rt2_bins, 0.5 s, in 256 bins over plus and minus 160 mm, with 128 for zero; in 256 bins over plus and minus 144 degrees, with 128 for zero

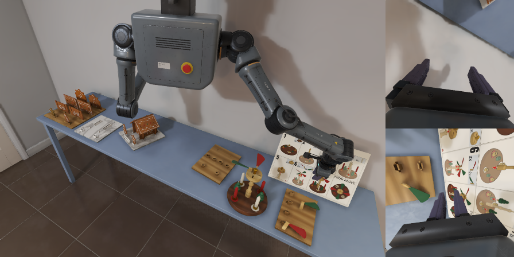R -34 -730 937, 31 -7 -95, 93 -18 31, 22. L 420 225 1138, 56 0 -83, 0 100 0, 94. Base. Camera -887 -230 1755, 79 14 -59, 20 -98 4

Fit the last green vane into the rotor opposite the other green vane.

0 117 135 120 129 125 95 195 128 128 128 128 128 128 0 128 128 128
